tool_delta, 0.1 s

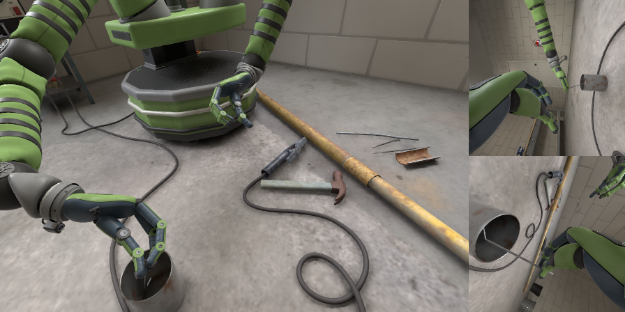R -173 324 163, 62 34 -71, 70 16 69, 2, tips 15 33 146, 23 49 144, 6 50 144. L -14 260 473, 20 41 -89, 84 40 37, 40, tips 15 -13 147, 23 -69 144, 6 -69 144. Camera 535, -6 61 79, 100 9 0

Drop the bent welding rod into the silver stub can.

R535506507501500500498t502508500i498495497m500497499 L500500500t500501500i500500500m500500500
